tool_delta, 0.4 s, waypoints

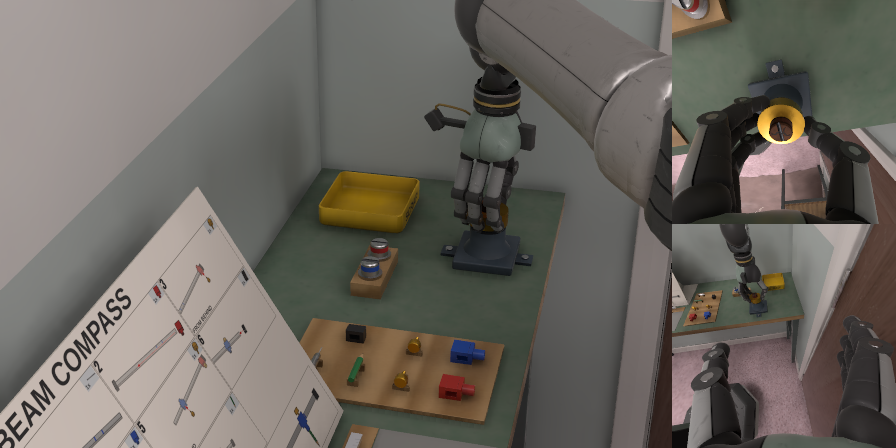R 588 483 1304, -80 50 33, 37 -2 93, 126, tips 0 -75 145, 23 74 147, 0 74 147, -23 74 147. L 191 705 1327, -1 100 -1, 53 1 85, 45, tips 0 29 145, 23 -25 146, 0 -34 147, -23 -24 146. Base. Camera 778, -1 48 88, 100 2 0

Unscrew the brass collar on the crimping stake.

R501500499 L502499498499500392486t500473490i500514496m500515497r500513496 B500500500
